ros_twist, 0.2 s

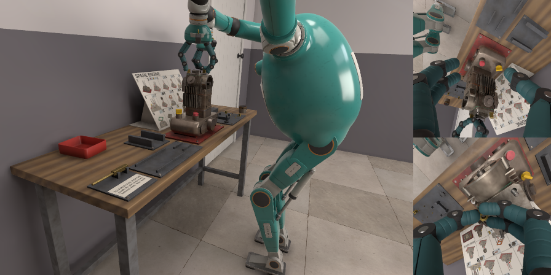R 408 82 975, 0 -1 -100, 56 83 0, 3, tips 0 -11 129, 12 4 128, -12 13 131. L 327 326 1003, 11 -24 -97, 91 42 0, 63, tips 0 41 145, 12 -39 147, -12 -39 147. Base. Camera -89 1158 1063, 38 -86 -33, -91 -42 4

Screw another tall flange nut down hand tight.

right_twist: {linear: {x: 0.010, y: 0.008, z: 0.000}, angular: {x: -0.01, y: 0.00, z: -2.26}}
right_gripper: {position: 0.000}
right_thumb: {thumb_x: 0.000, thumb_y: 0.000, thumb_z: 0.000}
right_index: {index_x: 0.000, index_y: 0.000, index_z: 0.000}
right_middle: {middle_x: 0.000, middle_y: 0.000, middle_z: 0.000}
left_twist: {linear: {x: 0.000, y: 0.000, z: 0.000}, angular: {x: 0.00, y: 0.00, z: 0.00}}
left_gripper: {position: 0.063}
left_thumb: {thumb_x: 0.000, thumb_y: 0.000, thumb_z: 0.000}
left_index: {index_x: 0.000, index_y: 0.000, index_z: 0.000}
left_middle: {middle_x: 0.000, middle_y: 0.000, middle_z: 0.000}
cmd_vel: {linear: {x: 0.000, y: 0.000}, angular: {z: 0.00}}
